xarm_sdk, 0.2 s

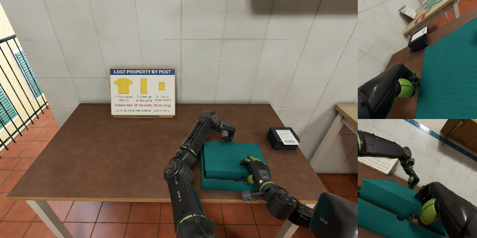R 460 169 910, 48 42 -77, 77 23 60, 45, tips 15 16 125, 21 76 126, 4 77 125, -13 77 122, -28 79 109. L 658 270 866, 7 -6 -100, -73 68 -10, 0, tips 13 -56 119, 22 -47 124, 2 -50 125, -13 -50 122, -27 -53 109. Base. Camera -127 211 1572, 74 31 -60, 39 -92 -1
right.set_servo_cartesian([459.8, 168.9, 909.9, 142.3, -12.4, 115.9])
right.set_gripper_position(401)
right.move_thumb(15.0, 16.4, 124.9)
right.move_index(21.0, 76.4, 125.7)
right.move_middle(4.0, 77.1, 124.9)
right.move_ring(-12.7, 77.2, 121.7)
right.move_little(-27.6, 79.0, 108.8)
left.set_servo_cartesian([658.1, 270.2, 865.5, -174.5, 0.1, -132.8])
left.set_gripper_position(0)
left.move_thumb(13.1, -55.8, 118.5)
left.move_index(22.3, -47.4, 124.4)
left.move_middle(1.9, -50.0, 125.0)
left.move_ring(-12.5, -50.4, 121.7)
left.move_little(-27.2, -53.0, 109.4)
base.move(0.0, 0.0, 0.0)

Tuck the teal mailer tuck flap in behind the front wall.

right.set_servo_cartesian([460.1, 169.5, 911.1, 146.0, -12.4, 114.6])
right.set_gripper_position(293)
right.move_thumb(15.0, 20.5, 123.9)
right.move_index(21.0, 77.9, 125.7)
right.move_middle(4.0, 78.0, 125.0)
right.move_ring(-12.7, 77.3, 121.7)
right.move_little(-27.6, 80.0, 108.8)
left.set_servo_cartesian([657.5, 269.9, 865.5, -174.6, 0.0, -132.8])
left.move_thumb(14.1, -54.8, 117.5)
left.move_index(22.3, -44.4, 123.4)
left.move_middle(3.9, -47.0, 123.0)
left.move_ring(-12.5, -51.2, 122.0)
left.move_little(-26.9, -53.0, 109.4)
base.move(-0.2, 0.0, 0.0)
